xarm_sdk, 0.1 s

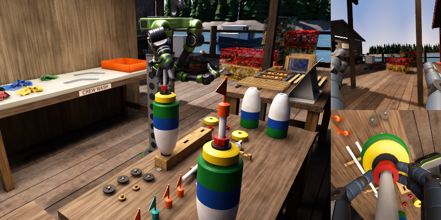R 533 -757 429, -1 -1 -100, -95 30 1, 32, tips 0 -25 145, 12 25 146, -12 23 146. L 178 440 312, -39 84 38, 88 46 -12, 126, tips 0 75 145, 12 -74 147, -12 -74 147. Base. Camera 1255 -1664 726, -59 73 -34, 78 62 -1
right.set_servo_cartesian([533.2, -757.0, 429.5, 179.5, -0.7, -107.5])
right.set_gripper_position(219)
right.move_thumb(0.0, -25.4, 144.8)
right.move_index(11.5, 24.9, 146.1)
right.move_middle(-11.5, 23.3, 145.9)
left.set_servo_cartesian([178.0, 439.8, 311.8, -17.6, -66.4, -45.9])
left.set_gripper_position(850)
left.move_thumb(0.0, 75.1, 145.4)
left.move_index(11.5, -74.1, 146.5)
left.move_middle(-11.5, -74.1, 146.5)
base.move(0.0, 0.0, 0.0)

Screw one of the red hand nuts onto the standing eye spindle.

right.set_servo_cartesian([533.5, -757.4, 429.6, 179.9, -0.4, -106.2])
right.set_gripper_position(120)
right.move_thumb(0.0, -19.9, 144.4)
right.move_index(11.5, 20.4, 145.6)
right.move_middle(-11.5, 19.3, 145.4)
left.set_servo_cartesian([178.2, 439.5, 311.9, -17.6, -66.4, -45.9])
